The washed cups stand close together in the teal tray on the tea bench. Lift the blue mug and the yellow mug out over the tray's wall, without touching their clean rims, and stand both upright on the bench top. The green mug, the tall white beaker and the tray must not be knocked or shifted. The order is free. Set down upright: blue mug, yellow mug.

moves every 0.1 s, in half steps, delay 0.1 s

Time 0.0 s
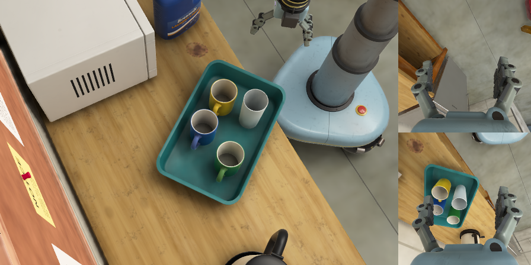C569 R561747409500600500599500487104e532716479 L702765339500600500599500488104e711733414

hold
R500506500 L500506500
R500520500e500518500 L500520500e500518500
R501534503e498534499 L499536502e500538500
R500544500e498544499 L499546502e500546500
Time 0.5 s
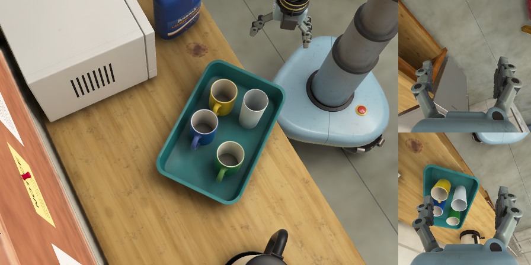C569 R561752409500600501599500487104e533720479 L702770339500600500599500488104e711737414

R500544500e500544500 L500544500e500544500
R500538500e496538499 L500536500e501542498
R500522500e492524497 L502522501e501532498
L500506500
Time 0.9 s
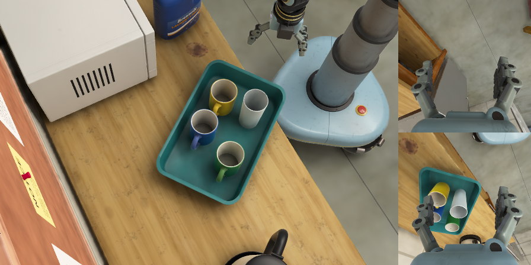C569 R561760409500600501599500487104e532728479 L702778339500600500599500488104e711746414

hold
hold
hold
hold
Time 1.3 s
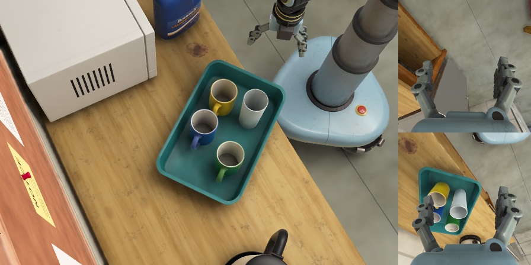C569 R561759409500600501599500487104e532728479 L702778339500600500599500488104e711746414

R497502501499492504469
R491506501495482509500
R483510500491466514500
R477512498487452519500
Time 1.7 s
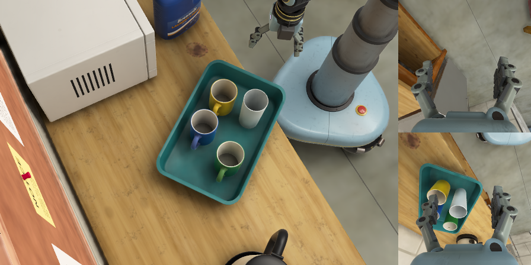C569 R559761409494600497600506501078e532728481 L702778339500600500599500488104e711746414

R471516498487442525500
R469520497488438528500
R469522497491438531500
R469522497493438531500
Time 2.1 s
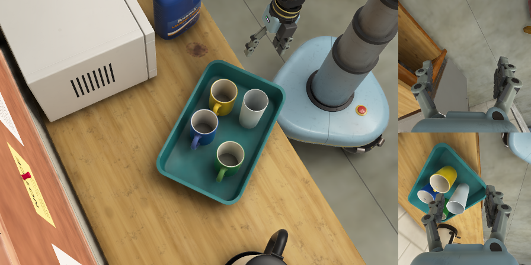C569 R552765409479596482586527543073e530723489 L702778339500600500599500488104e711746414

R471522498497438533500
R473522499499440533500
R478520501501440534500
R482516502502440535500
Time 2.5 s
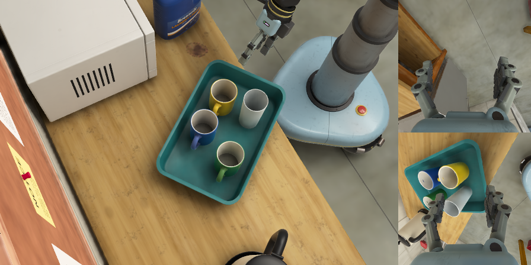C569 R546770408467589469550544575073e530720498 L702778339500600500599500488104e711746414

R486514503504440536500
R488512504504442536500
R490510505506442536500
R492512506506442536500
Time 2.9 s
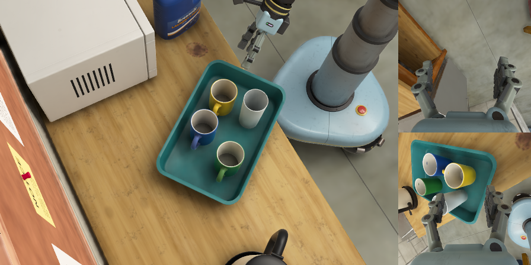C569 R543773409461581456500547588073e531717505 L702778339500600500599500488104e711746414

R494516504508442537500
R494518504508442537500
R494518504508442537500
R492520504511442536500
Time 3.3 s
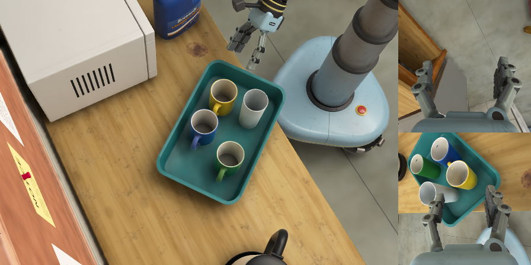C569 R542777410461573444450534579073e531712511 L702778339500600500599500488104e711746414

R493520502511446536500
R495520502508452532500
R499514504506464524500
R499508504505476515500
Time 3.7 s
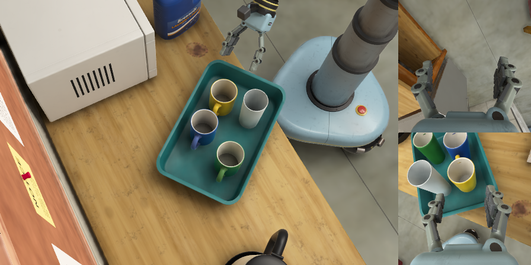C569 R540781410466569436419514557073e529708512 L702778339500600500599500488104e711746414

R497504501
hold
R500500500500500500500
hold
hold
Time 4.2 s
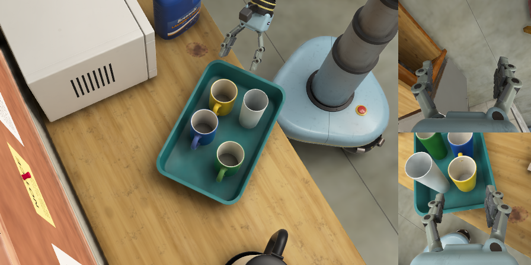C569 R540782410468569435416511553073e528706512 L702778339500600500599500488104e711746414

R496510492500502500503
R493524485
R488538474
R484548467498500499500
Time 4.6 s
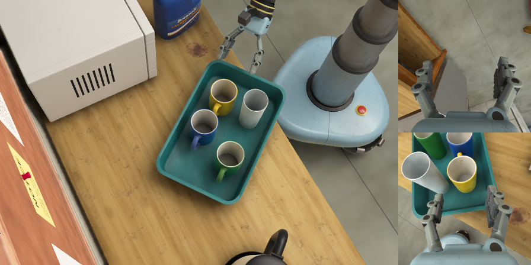C569 R539785408467569435416511554076e536716514 L702778339500600500599500488104e711746414

R484548462
R483544464
R484538467
R487532472
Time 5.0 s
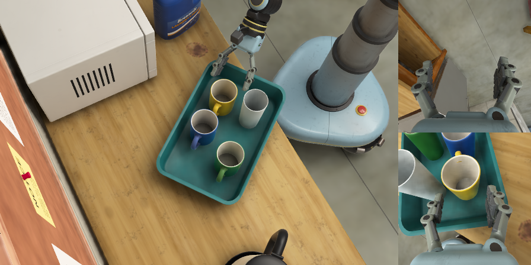C569 R535796400467569435417511554076e546730511 L702778339500600500599500488104e711746414

R489524477
R491516484
R494508492
hold
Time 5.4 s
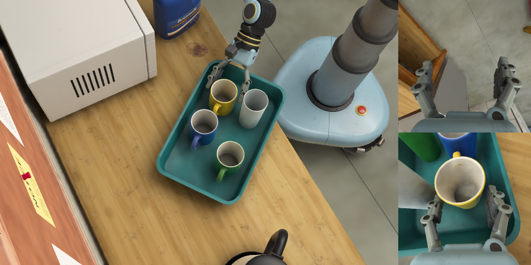C569 R533801395467569435416511554076e550734508 L702778339500600500599500488104e711746414

hold
R501498503500502500460
R500498500500502500460
R500500500500500500460
